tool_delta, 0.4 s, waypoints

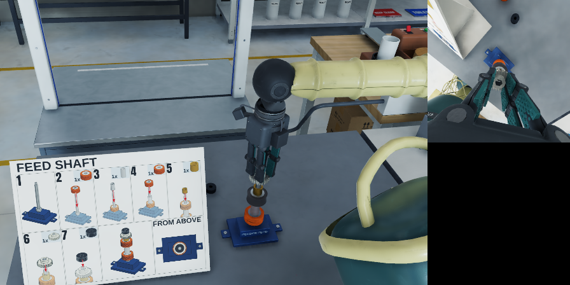R 136 625 719, 0 100 0, 78 0 62, 23. Base. Camera 850, 3 61 79, 100 -4 0

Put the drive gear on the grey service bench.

R524513485499500500492 B500500500
